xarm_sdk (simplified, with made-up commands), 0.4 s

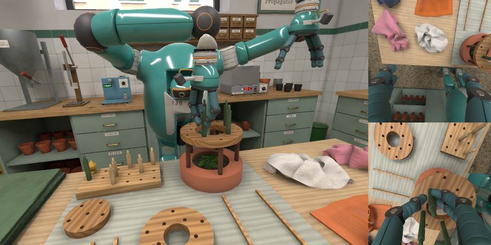R 458 -16 1019, -4 0 -100, -94 -34 4, 10, tips 0 -14 146, 12 11 147, -12 16 147. L 370 337 1157, 0 0 -100, 0 -100 0, 126, tips 0 75 145, 12 -74 147, -12 -74 147. Base. Camera 900 -151 1160, -94 17 -30, 19 98 -4
right.set_servo_cartesian([458.0, -16.2, 1019.1, 177.7, 0.8, -69.9])
right.set_gripper_position(69)
right.move_thumb(0.0, -13.7, 146.0)
right.move_index(11.5, 11.2, 146.5)
right.move_middle(-11.5, 16.2, 146.8)
left.set_servo_cartesian([370.3, 336.6, 1157.2, -179.8, -0.1, 0.0])
left.set_gripper_position(850)
left.move_thumb(0.0, 75.1, 145.4)
left.move_index(11.5, -74.0, 146.6)
left.move_middle(-11.5, -74.0, 146.6)
base.move(0.0, 0.0, 0.0)

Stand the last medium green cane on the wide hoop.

right.set_servo_cartesian([458.0, -16.0, 1019.4, 177.7, 0.8, -69.9])
right.set_gripper_position(132)
right.move_thumb(0.0, -19.3, 146.0)
right.move_index(11.5, 17.7, 146.5)
right.move_middle(-11.5, 18.2, 146.8)
left.set_servo_cartesian([370.2, 336.7, 1157.4, -179.8, -0.2, 0.0])
base.move(-0.1, 0.0, 0.0)
